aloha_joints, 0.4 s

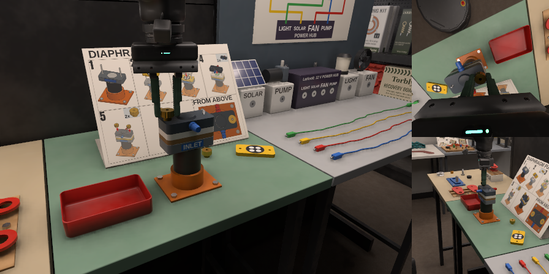R joints -77 40 61 0 79 -133, 251 557 178, 0 0 -100, -50 86 0, 25. Torso joints 430. Camera -204 329 340, 87 29 -40, 32 -95 1
[-1.348, 0.701, 1.065, 0.002, 1.374, -2.323, 0.23, 0.430]

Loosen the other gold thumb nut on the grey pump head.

[-1.348, 0.702, 1.066, 0.002, 1.374, -2.497, 0.33, 0.430]
